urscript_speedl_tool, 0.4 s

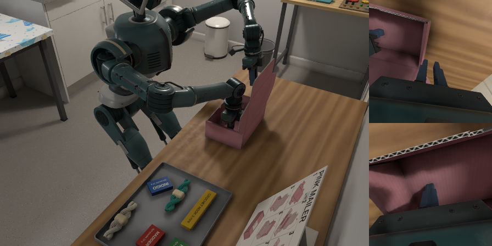R 182 867 1019, 0 100 0, 53 0 85, 0. L 290 745 1200, 13 98 -16, 53 7 85, 16. Base. Camera 1682, 0 63 78, 100 0 0

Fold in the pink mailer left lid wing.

speedl(in_tool([0.000, 0.000, 0.000, 0.00, 0.00, 0.00]), a=5) # right
rq_move(255) # right
speedl(in_tool([-0.137, 0.104, -0.088, 0.30, 0.32, -0.05]), a=5) # left
rq_move(255) # left
set_base([0.000, 0.000, 0.000])
